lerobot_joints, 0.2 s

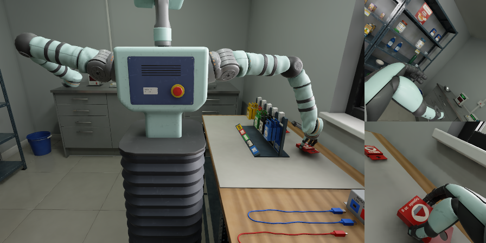R joints 46 88 -144 74 108 46 53, 184 -723 44, 35 13 -93, 42 -91 3, 52, tips 13 7 104, 17 72 105, 3 70 105. L joints 28 108 -59 112 143 70 22, 459 596 392, 100 0 -1, 0 -100 -1, 65, tips 13 0 104, 18 -78 105, 3 -78 105. Torso joints 393. Base. Camera -848 -76 538, 94 0 -33, 0 -100 0
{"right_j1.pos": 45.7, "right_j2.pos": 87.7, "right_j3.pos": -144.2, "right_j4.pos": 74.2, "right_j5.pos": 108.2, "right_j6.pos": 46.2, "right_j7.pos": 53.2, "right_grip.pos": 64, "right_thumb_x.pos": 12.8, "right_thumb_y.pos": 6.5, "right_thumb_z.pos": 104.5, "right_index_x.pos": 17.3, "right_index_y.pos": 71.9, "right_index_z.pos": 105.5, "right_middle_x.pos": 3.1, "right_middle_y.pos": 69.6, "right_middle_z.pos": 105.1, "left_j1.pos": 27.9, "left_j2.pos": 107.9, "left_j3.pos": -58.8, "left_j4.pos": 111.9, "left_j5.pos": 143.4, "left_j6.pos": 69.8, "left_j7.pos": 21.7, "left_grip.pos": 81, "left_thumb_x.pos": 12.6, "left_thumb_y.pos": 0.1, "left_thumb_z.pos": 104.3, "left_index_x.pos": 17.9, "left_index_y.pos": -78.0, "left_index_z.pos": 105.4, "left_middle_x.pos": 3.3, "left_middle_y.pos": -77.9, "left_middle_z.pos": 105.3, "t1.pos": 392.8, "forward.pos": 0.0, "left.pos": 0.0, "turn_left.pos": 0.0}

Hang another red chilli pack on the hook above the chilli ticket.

{"right_j1.pos": 52.8, "right_j2.pos": 96.9, "right_j3.pos": -143.5, "right_j4.pos": 82.3, "right_j5.pos": 105.6, "right_j6.pos": 42.3, "right_j7.pos": 51.4, "right_grip.pos": 46, "right_thumb_x.pos": 12.9, "right_thumb_y.pos": 18.3, "right_thumb_z.pos": 104.4, "right_index_x.pos": 17.0, "right_index_y.pos": 63.7, "right_index_z.pos": 105.3, "right_middle_x.pos": 3.4, "right_middle_y.pos": 64.5, "right_middle_z.pos": 104.3, "left_j1.pos": 27.8, "left_j2.pos": 107.9, "left_j3.pos": -58.8, "left_j4.pos": 111.9, "left_j5.pos": 143.4, "left_j6.pos": 69.8, "left_j7.pos": 21.8, "left_grip.pos": 81, "left_thumb_x.pos": 12.7, "left_thumb_y.pos": -0.1, "left_thumb_z.pos": 104.4, "left_index_x.pos": 17.8, "left_index_y.pos": -78.2, "left_index_z.pos": 105.4, "left_middle_x.pos": 3.4, "left_middle_y.pos": -77.7, "left_middle_z.pos": 105.4, "t1.pos": 392.8, "forward.pos": 0.0, "left.pos": 0.1, "turn_left.pos": 0.0}
